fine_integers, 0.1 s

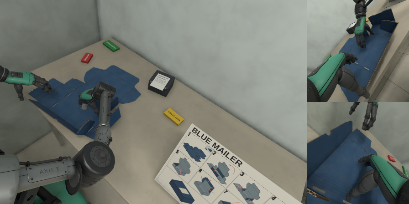R 484 -36 33, 0 1 -100, 1 100 1, 96, tips 15 -12 123, 21 106 124, 4 107 125, -13 107 122, -28 105 102. L 367 167 95, 10 -8 -99, -82 56 -13, 96, tips 15 12 123, 21 -106 124, 4 -107 125, -13 -107 122, -28 -104 102. Base. Camera 136 -512 775, 59 25 -76, 52 -84 13
48445,-3607,3310,-187,-31410,-225,9600,1539,-1187,12315,2102,10585,12414,410,10668,12544,-1274,10702,12155,-2806,10460,10207,36742,16662,9546,-14401,27322,-1873,9600,1520,1221,12302,2122,-10616,12364,420,-10659,12493,-1255,-10689,12155,-2813,-10440,10221,0,0,0

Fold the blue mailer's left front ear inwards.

48458,-3609,3296,-192,-31411,-225,9600,1604,-1155,12351,2125,10604,12361,415,10666,12548,-1276,10688,12174,-2789,10381,10248,34550,17511,9287,-16471,26020,-1814,9600,1523,1217,12319,2117,-10616,12364,425,-10664,12488,-1256,-10689,12155,-2814,-10439,10221,0,13,3
